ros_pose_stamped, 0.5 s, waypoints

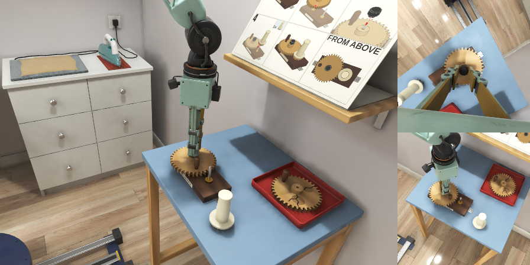R 826 -340 94, 0 0 -100, 67 74 0, 30. Camera 448 -948 594, 46 71 -53, 86 -50 6
pose: {position: {x: 0.8259, y: -0.3400, z: 0.0941}, orientation: {x: -0.358, y: -0.934, z: 0.001, w: 0.001}}
gripper: {position: 0.0295}

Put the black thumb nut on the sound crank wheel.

pose: {position: {x: 0.8258, y: -0.3401, z: 0.0921}, orientation: {x: -0.647, y: -0.762, z: 0.001, w: 0.001}}
gripper: {position: 0.0207}
